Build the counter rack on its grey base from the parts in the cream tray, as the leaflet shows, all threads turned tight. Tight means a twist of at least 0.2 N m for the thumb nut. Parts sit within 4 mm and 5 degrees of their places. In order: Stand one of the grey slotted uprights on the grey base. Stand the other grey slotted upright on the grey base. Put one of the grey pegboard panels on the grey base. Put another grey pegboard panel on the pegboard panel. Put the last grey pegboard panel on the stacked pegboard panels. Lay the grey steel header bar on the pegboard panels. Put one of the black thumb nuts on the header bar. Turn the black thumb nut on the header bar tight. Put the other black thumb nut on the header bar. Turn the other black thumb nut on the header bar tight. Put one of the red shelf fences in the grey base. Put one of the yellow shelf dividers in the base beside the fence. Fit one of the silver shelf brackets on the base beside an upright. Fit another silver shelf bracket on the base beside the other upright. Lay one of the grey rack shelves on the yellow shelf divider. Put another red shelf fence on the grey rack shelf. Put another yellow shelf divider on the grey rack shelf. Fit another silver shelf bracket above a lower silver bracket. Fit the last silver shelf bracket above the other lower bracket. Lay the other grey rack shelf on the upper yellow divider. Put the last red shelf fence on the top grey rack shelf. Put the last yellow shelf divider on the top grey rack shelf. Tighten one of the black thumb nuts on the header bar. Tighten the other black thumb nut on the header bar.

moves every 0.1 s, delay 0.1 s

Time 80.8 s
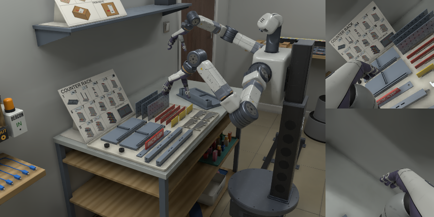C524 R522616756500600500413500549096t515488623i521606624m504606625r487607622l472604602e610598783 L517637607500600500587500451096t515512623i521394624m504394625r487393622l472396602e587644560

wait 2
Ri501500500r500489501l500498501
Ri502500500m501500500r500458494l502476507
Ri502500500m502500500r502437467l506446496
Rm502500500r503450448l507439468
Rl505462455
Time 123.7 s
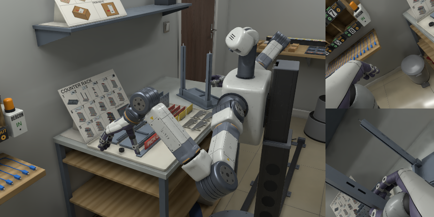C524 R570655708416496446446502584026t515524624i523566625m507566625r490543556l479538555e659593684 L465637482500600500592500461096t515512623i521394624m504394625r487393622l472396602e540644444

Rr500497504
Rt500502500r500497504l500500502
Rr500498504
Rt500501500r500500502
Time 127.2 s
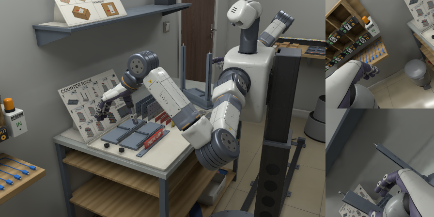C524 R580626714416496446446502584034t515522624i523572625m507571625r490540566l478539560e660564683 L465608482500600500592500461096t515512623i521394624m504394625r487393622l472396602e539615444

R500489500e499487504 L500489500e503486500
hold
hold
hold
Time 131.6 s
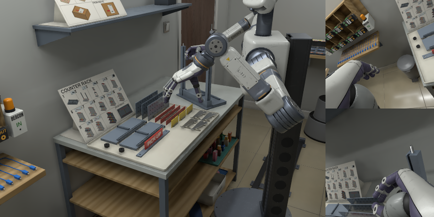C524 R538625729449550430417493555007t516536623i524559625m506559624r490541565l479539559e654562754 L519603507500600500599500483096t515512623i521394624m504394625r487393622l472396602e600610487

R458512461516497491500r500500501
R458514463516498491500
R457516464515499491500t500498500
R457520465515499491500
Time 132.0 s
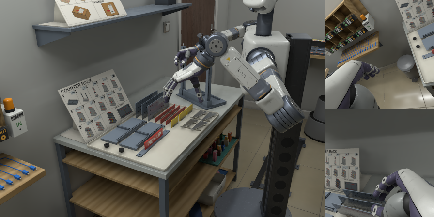C524 R522631714459569440414493550014t515533624i523561625m506562625r490540566l478539559e641587764 L519602507500600500599500483096t515512623i521394624m504394625r487393622l472396602e600610487

R457523466515499491500
R458526468514500491500
R457528471513500491500e426538481
R457531475513500491500
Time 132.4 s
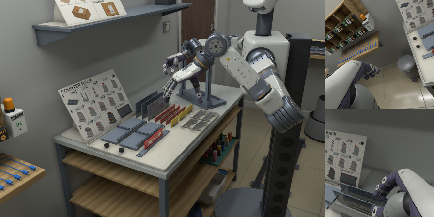C524 R505640702469584454412494548014t515532624i523561625m506562625r490540566l478539559e611608764 L519603507500600500599500483096t515512623i521394624m504394625r487393622l472396602e600610487

R457532479512501491500
R458533484511502492500
R460532489509502493500
R464530494507501494500
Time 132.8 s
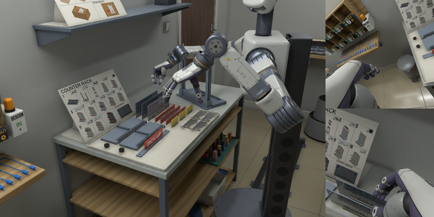C524 R489653695479593468412497548014t515532624i523561625m506562625r490540566l478539559e586619754 L519603507500600500599500483096t515512623i521394624m504394625r487393622l472396602e600610487

R469527498506501495500
R476521500505501496500
R482516501504501497500e483501487
R488511501502501498500
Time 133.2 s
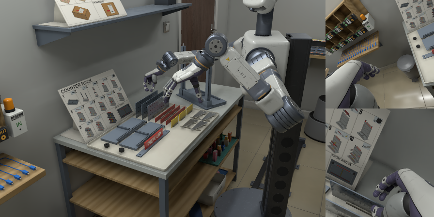C524 R477663694486596476413500548014t515532624i523561625m506562625r490540566l478539559e574623744 L519603507500600500599500483096t515512623i521394624m504394625r487393622l472396602e600610487

R493507501501501499500
R497503500
hold
R500500500
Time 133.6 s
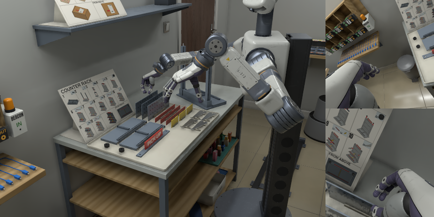C524 R475666695487597477413500549014t515532624i523561625m506562625r490540566l478539559e571623742 L519603507500600500599500483096t515512623i521394624m504394625r487393622l472396602e600610487

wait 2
R500503500
R500507500
R500512500
R499515500
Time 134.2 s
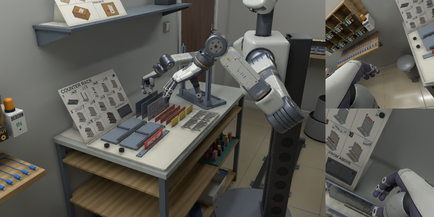C524 R475667695487597477413500549014t515532624i523561625m506562625r490540566l478539559e571623742 L519603507500600500599500483096t515512623i521394624m504394625r487393622l472396602e600610487

R500516499
R500514499
R500510500
R500506501
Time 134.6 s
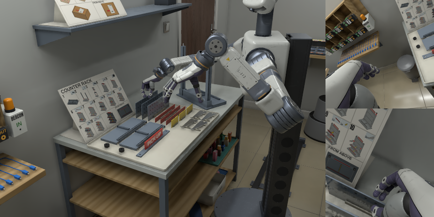C524 R475673694487597477413500549014t515532624i523561625m506562625r490540566l478539559e572626741 L519603507500600500599500483096t515512623i521394624m504394625r487393622l472396602e600610487

R500503500
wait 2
R500500500
hold
Rt500505500i500495500m500495500
hold
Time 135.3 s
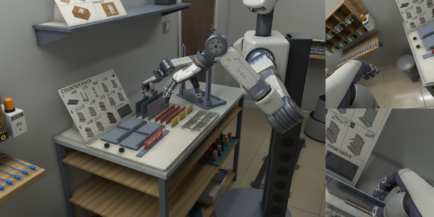C524 R474674694487597477413500549014t515532624i523561625m506562625r490540566l478539559e572627740 L519603507500600500599500483096t515512623i521394624m504394625r487393622l472396602e600610487

Ri500494500m500495500
Rt500504500i500494500m500495500
Rt500504500i500494500m500495500
Rt500504500m500495500
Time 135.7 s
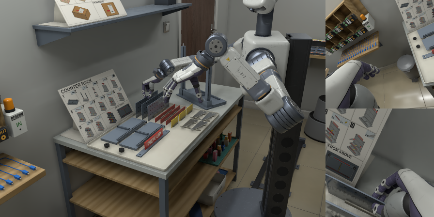C524 R474674694487597477413500549003t515537624i524555626m506556625r490540566l478539559e572627740 L519603507500600500599500483096t515512623i521394624m504394625r487393622l472396602e600610487

Rt501505498i499496498m500498498
Rt502516494i498492496m499494496r500500498l501500498
Rt503525488i497488494m499490493r500500497
Rt503527487i497487494m499489494l501500497
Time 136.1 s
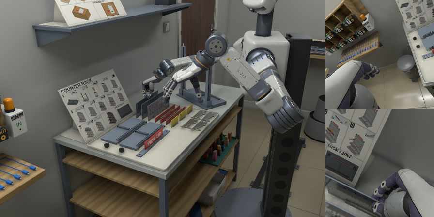C524 R475674694487597477413500549000t515539624i524552625m506553625r490540566l479539559e572627740 L519603507500600500599500483096t515512623i521394624m504394625r487393622l472396602e600610487

Ri496486494m499489494r500500497
Rt503525488r500500497l501500498
R500497500l500500498
R500493500r500500497l500500498
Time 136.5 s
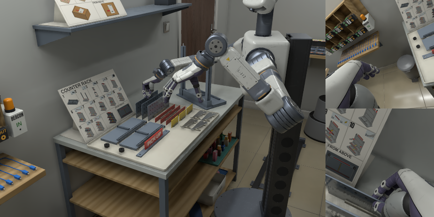C524 R474674694487597477413500549000t515540623i523552626m505553624r491540561l479539555e572627740 L519603507500600500599500483096t515512623i521394624m504394625r487393622l472396602e600610487

R500485500
R500480500i497485493r499500497l500501498
R500476500
R500477500e497488503
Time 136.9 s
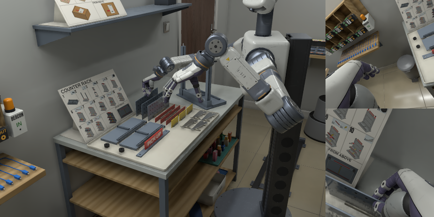C524 R474670694487597477413500549000t514540623i522553626m505553624r490540559l479539553e571625741 L519603507500600500599500483096t515512623i521394624m504394625r487393622l472396602e600610487

R500482500r500501499l500501499
R500488501
hold
R500497500r500501499l500501499
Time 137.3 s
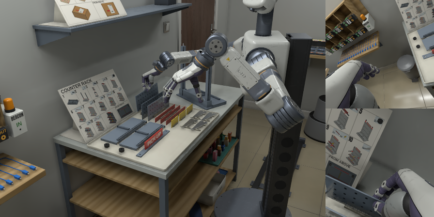C524 R474662695487597477413500549000t514540623i522553625m505553624r490541557l478541552e571622742 L519603507500600500599500483096t515512623i521394624m504394625r487393622l472396602e600610487

hold
hold
R500500500r500502499
Rl501498502
hold
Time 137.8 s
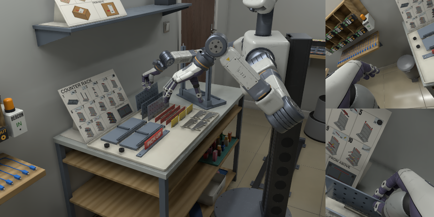C524 R474662694487597477413500549000t514540623i522553625m505553624r490543556l478542551e570621742 L519603507500600500599500483096t515512623i521394624m504394625r487393622l472396602e600610487

hold
Rl502498502
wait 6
R500497503
R501493506500499501500
R502484512500497503500
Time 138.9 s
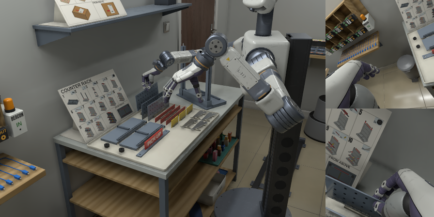C524 R474662695487597477413500549000t514540623i522553625m505553624r490543556l480538554e571621742 L519603507500600500599500483096t515512623i521394624m504394625r487393622l472396602e600610487

R505475517499495504500
R511465521499493505500
R517458522499491506500
R524453520500489506500e530477526
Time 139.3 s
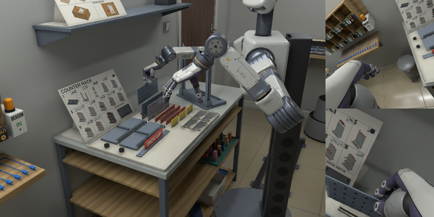C524 R476653701484596476410496544000t514540623i522553625m505553624r490543556l480538554e576618748 L519603507500600500599500483096t515512623i521394624m504394625r487393622l472396602e600610487

R530451516500488505500
R536452511501487504500
R539454508501486503500
R541456506501486502500
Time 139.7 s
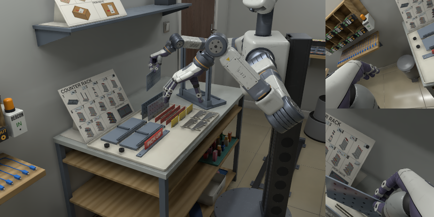C524 R487635707481595473405489530000t514540623i522553625m505553624r490543556l480538554e589609757 L519603507500600500599500483096t515512623i521394624m504394625r487393622l472396602e600610487

R542458506501485501500
R544459506502485501500
R545460507502484501500
R546461509502483500500
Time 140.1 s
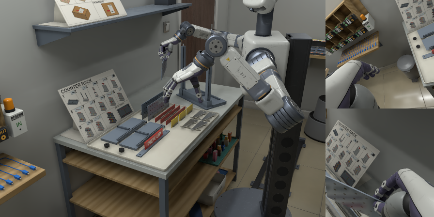C524 R504618710484595472402486510000t514540623i522553625m505553624r490543556l480538554e603602763 L519603507500600500599500483096t515512623i521394624m504394625r487393622l472396602e600610487

R545462511502483499500
R545463514502482498500
R545464517501481498500
R544466521501480497500
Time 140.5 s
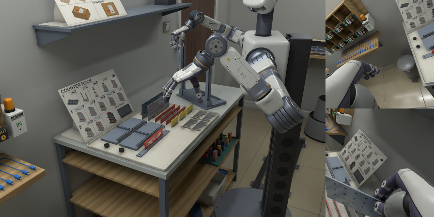C524 R524601714491596472402487484000t514540623i522553625m505553624r490543556l480538554e620594766 L519603507500600500599500483096t515512623i521394624m504394625r487393622l472396602e600610487

R542467524501480497500
R538470526501481497500
R533474527501483497500
R527481525501486497500
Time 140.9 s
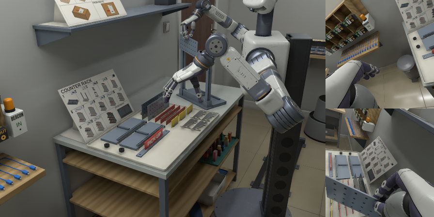C524 R539590722500596473408489462000t514540623i522552625m505553624r490543556l480538554e625592766 L519603507500600500599500483096t515512623i521394624m504394625r487393622l472396602e600610487

R521488521501488497500
R514496515501492498500
R508501510500495499500
R503505505500497499500
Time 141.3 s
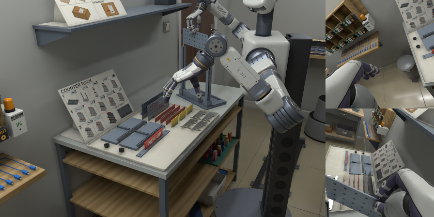C524 R548585730507596475415492447000t514540623i522552625m505553624r490543556l480538554e627591766 L519603507500600500599500483096t515512623i521394624m504394625r487393622l472396602e600610487

R501506502
hold
hold
hold
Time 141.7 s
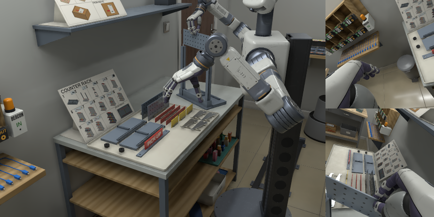C524 R549586732508596475417493445000t514540623i522553625m505553624r490543556l480538554e628591766 L519603507500600500599500483096t515512623i521394624m504394625r487393622l472396602e600610487

hold
R498501499
R497501499
R498502499
R499503499
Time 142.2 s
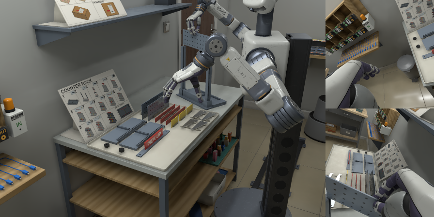C524 R549587731508596475417493445000t514540623i522553625m505553624r490543556l480538554e628592766 L519603507500600500599500483096t515512623i521394624m504394625r487393622l472396602e600610487

R500505500
R501506500
R501505501
R501503501
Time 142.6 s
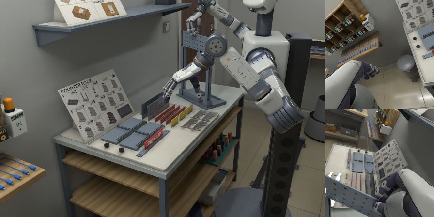C524 R549589731508596475417493445000t514540623i522553625m505553624r490543556l480538554e629591766 L519603507500600500599500483096t515512623i521394624m504394625r487393622l472396602e600610487

R501503501
R501505500
R500506500
R500505500
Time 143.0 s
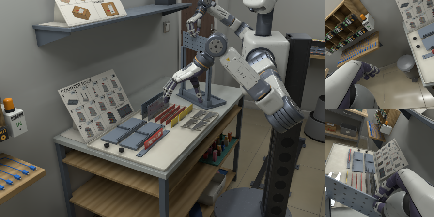C524 R549591731508596475417493445000t514540623i522553625m505553624r490543556l480538554e631591766 L519603507500600500599500483096t515512623i521394624m504394625r487393622l472396602e600610487

R500503500
hold
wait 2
R500502501
R500506501499501500500
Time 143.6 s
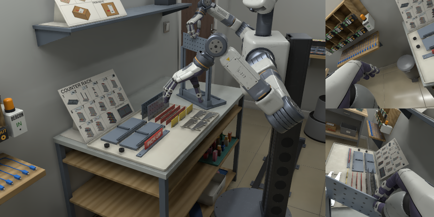C524 R549592731508596475417493445000t514540623i522553625m505553624r490543556l480538554e632591766 L519603507500600500599500483096t515512623i521394624m504394625r487393622l472396602e600610487

R500513502498501499500
R499520502497500499500
R499529502
R499538502498500500500
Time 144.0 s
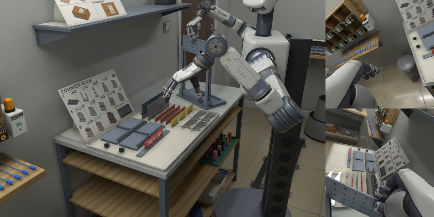C524 R549596732509596472416492446000t514540623i522553625m505553624r490543556l480538554e635590765 L519603507500600500599500483096t515512623i521394624m504394625r487393622l472396602e600610487

R500543501
R501546500
R501547500e512499498
R500547500e508500498
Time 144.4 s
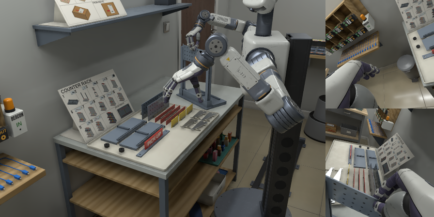C524 R549613732509595471416491446000t514540623i522553625m505553624r490543556l480538554e642588764 L519603507500600500599500483096t515512623i521394624m504394625r487393622l472396602e600610487

R499547500
R500548500
R500547500
R500546500
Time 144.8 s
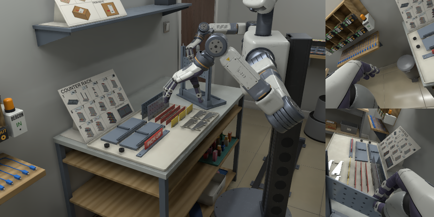C524 R549632732509595471416491446000t514540623i522553625m505553624r490543556l480538554e644588763 L519603507500600500599500483096t515512623i521394624m504394625r487393622l472396602e600610487

R500547500
R500547500
R500543500
R500537500
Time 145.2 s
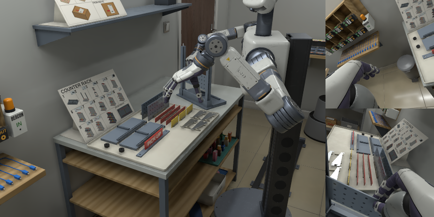C524 R549650732509595471416491446000t514540623i522553625m505553624r490543556l480538554e642589764 L519603507500600500599500483096t515512623i521394624m504394625r487393622l472396602e600610487

R500526500
R500517500
R500509500
R500505500
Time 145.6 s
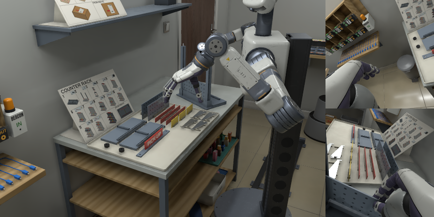C524 R549662732509595471416491446000t514540623i522553625m505553624r490543556l480538554e639591765 L519603507500600500599500483096t515512623i521394624m504394625r487393622l472396602e600610487

R500502500
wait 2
Rt503519492i499489495m500492496l500500501
Rt501507498i499496499m500497499l499500500
Rt500499500i500501500m500501500l501500500
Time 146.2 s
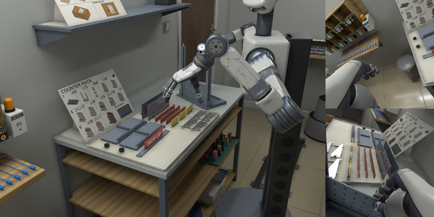C524 R549663732509595471416491446000t514540623i522553626m505553624r490543556l479538554e639591765 L519603507500600500599500483096t515512623i521394624m504394625r487393622l472396602e600610487

Rt500497500i500503500m500503500l501500500
Rt500495500i500505500m500505500l501500500
Rt500493500i500508499m500507500r500498503l500500503
Rt501495501i501506500m501505501r500499503
